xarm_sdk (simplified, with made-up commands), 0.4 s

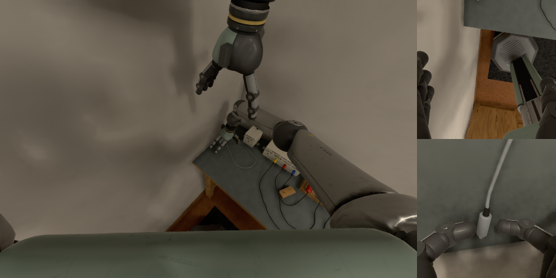R 664 -116 11, 8 12 -99, -64 76 4, 22, tips 0 -21 129, 23 103 129, 0 19 131, -23 102 129. L 422 -54 534, 6 8 -99, -65 -75 -10, 126, tips 0 76 145, 23 -74 147, 0 -74 147, -23 -74 147. Base. Camera 131 -2 751, 60 -1 -80, -2 -100 0
right.set_servo_cartesian([663.7, -116.0, 10.7, 177.9, 7.9, -140.2])
right.set_gripper_position(148)
right.move_thumb(0.0, -21.0, 129.0)
right.move_index(23.0, 102.7, 129.2)
right.move_middle(0.0, 18.7, 130.8)
right.move_ring(-23.0, 102.1, 129.4)
left.set_servo_cartesian([422.0, -54.0, 534.5, -174.3, 0.6, -41.0])
left.set_gripper_position(850)
left.move_thumb(0.0, 75.7, 144.9)
left.move_index(23.0, -74.0, 146.6)
left.move_middle(0.0, -74.0, 146.6)
left.move_ring(-23.0, -74.0, 146.6)
base.move(0.0, 0.0, 0.0)

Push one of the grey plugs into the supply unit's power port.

right.set_servo_cartesian([664.9, -118.2, 1.1, 178.3, 7.9, -140.4])
right.move_thumb(0.0, -20.6, 128.5)
right.move_index(23.0, 102.6, 129.3)
right.move_middle(0.0, 18.2, 130.3)
right.move_ring(-23.0, 101.7, 129.9)
left.set_servo_cartesian([421.8, -54.1, 534.6, -174.3, 0.7, -41.0])
